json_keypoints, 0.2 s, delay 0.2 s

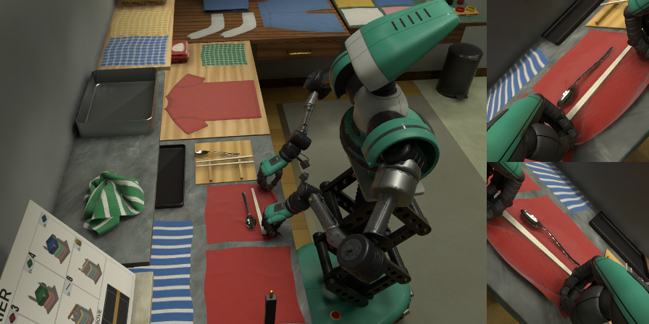R 348 -107 23, 4 0 -100, 98 20 3, 0, tips 16 44 121, 21 58 124, 4 57 123, -13 56 122, -28 58 109. L 356 87 22, -2 -1 -100, -98 21 1, 0, tips 13 -45 122, 22 -51 124, 3 -55 125, -12 -49 122, -28 -51 110. Base. Camera 544 1078 1210, -6 -75 -66, -100 8 0
{"right": {"points": [343.7, -107.3, 143.2, 338.1, -109.4, 22.9, 357.7, -105.5, 23.6], "thumb": [15.8, 44.3, 121.3], "index": [21.0, 58.0, 124.4], "middle": [3.8, 56.9, 123.3], "ring": [-12.9, 55.8, 121.6], "little": [-27.6, 57.9, 109.3]}, "left": {"points": [358.4, 88.4, 142.4, 346.7, 89.2, 22.5, 366.2, 84.9, 22.3], "thumb": [13.0, -45.2, 122.5], "index": [21.5, -50.9, 124.4], "middle": [3.5, -54.7, 125.3], "ring": [-12.3, -49.1, 121.7], "little": [-27.9, -51.4, 109.5]}, "base": [0.0, 0.0, 0.000]}

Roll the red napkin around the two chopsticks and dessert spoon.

{"right": {"points": [362.6, -105.7, 156.0, 348.4, -109.3, 36.5, 368.0, -105.4, 35.7], "thumb": [16.8, 51.4, 119.3], "index": [20.2, 51.8, 122.6], "middle": [3.8, 56.5, 123.3], "ring": [-12.8, 55.4, 121.6], "little": [-27.6, 57.1, 109.3]}, "left": {"points": [372.7, 86.2, 153.3, 354.6, 89.2, 34.2, 374.1, 84.8, 32.9], "thumb": [16.7, -56.6, 117.9], "index": [20.6, -44.9, 122.0], "middle": [3.9, -50.3, 123.5], "ring": [-12.3, -49.0, 121.7], "little": [-27.0, -50.5, 109.5]}, "base": [0.0, -0.1, 0.000]}
